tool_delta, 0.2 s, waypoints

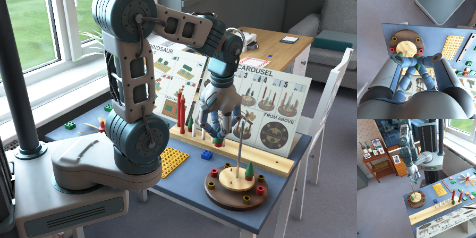R 119 524 850, 3 99 10, -27 -9 96, 9, tips 0 -12 156, 15 0 156, 0 17 157, -14 0 156. Base. Camera 757, 0 50 87, 100 0 0

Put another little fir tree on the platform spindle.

R493477523498499512491t500507496i490502495m498485492r510502495 B500500500
